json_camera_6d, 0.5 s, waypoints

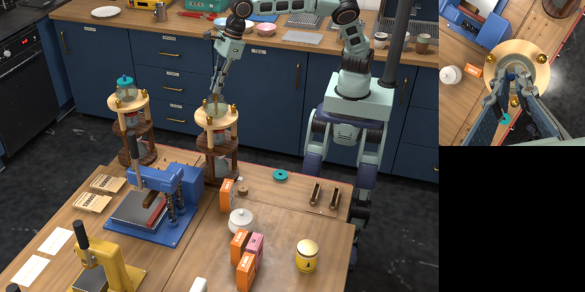R -11 -205 1567, -28 84 46, -41 -54 73, 10. Base. Camera 1172, -3 -80 -60
{"arm": {"position": [-0.011, -0.205, 1.567], "rotation": [-0.864, -0.021, -0.503, -0.415, -0.537, 0.735], "gripper": 0.010}, "base": [0.000, 0.000, 0.000]}

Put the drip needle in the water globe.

{"arm": {"position": [-0.010, -0.197, 1.574], "rotation": [-0.864, -0.020, -0.502, -0.415, -0.537, 0.735], "gripper": 0.000}, "base": [0.000, 0.000, 0.000]}
